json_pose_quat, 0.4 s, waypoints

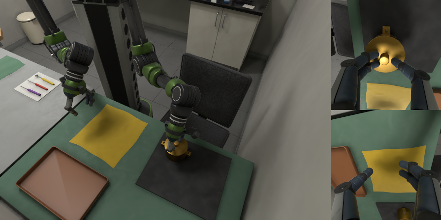R 447 83 138, 9 -4 -99, -93 36 -10, 58, tips 0 -38 145, 12 37 147, -12 37 147. L 531 501 87, -4 2 -100, 95 -32 -4, 25, tips 0 20 143, 12 -23 146, -12 -20 145. Base. Camera 914 519 779, -62 -10 -78, -15 99 0
{"right": {"position": [0.447, 0.083, 0.138], "rotation": [0.028, -0.563, 0.825, -0.043], "gripper": 0.058, "thumb": [0.000, -0.038, 0.145], "index": [0.012, 0.037, 0.147], "middle": [-0.012, 0.037, 0.147]}, "left": {"position": [0.531, 0.501, 0.087], "rotation": [0.019, -0.811, -0.584, 0.009], "gripper": 0.025, "thumb": [0.000, 0.020, 0.143], "index": [0.012, -0.023, 0.146], "middle": [-0.012, -0.020, 0.145]}, "base": [0.000, 0.000, 0.000]}

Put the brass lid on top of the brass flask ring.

{"left": {"position": [0.531, 0.500, 0.092], "rotation": [0.019, -0.811, -0.585, 0.010], "gripper": 0.045, "thumb": [0.000, 0.036, 0.146], "index": [0.012, -0.028, 0.146], "middle": [-0.012, -0.027, 0.146]}}
